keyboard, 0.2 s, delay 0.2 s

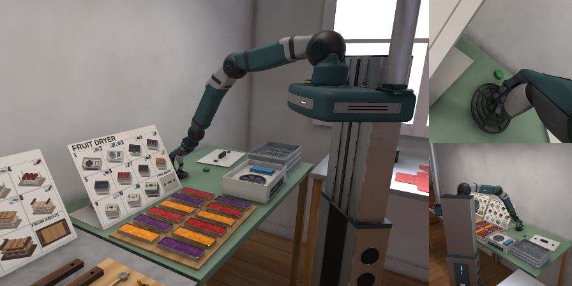R -169 523 1411, 0 100 0, -76 0 65, 11, tips 15 31 124, 24 56 126, 6 59 125. Base. Camera 548, 1 26 97, 100 -2 0

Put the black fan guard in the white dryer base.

> d20 r32 s15 x11 thumb 0 1 -1 index 0 -1 -1 middle 0 -1 -1
